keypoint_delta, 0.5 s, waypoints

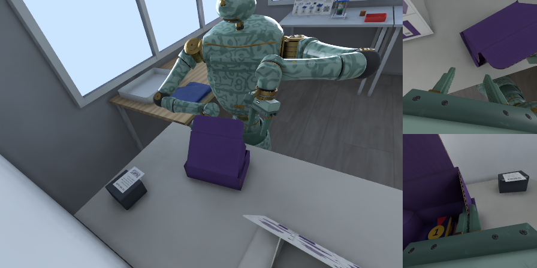R -123 618 654, -38 17 -91, -92 0 39, 2. L 129 498 577, -20 97 -13, -45 3 89, 63. Base. Camera 1508, -10 65 75, 99 15 0

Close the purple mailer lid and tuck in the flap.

R500501499495501503503501499 L457467470552506536501505505
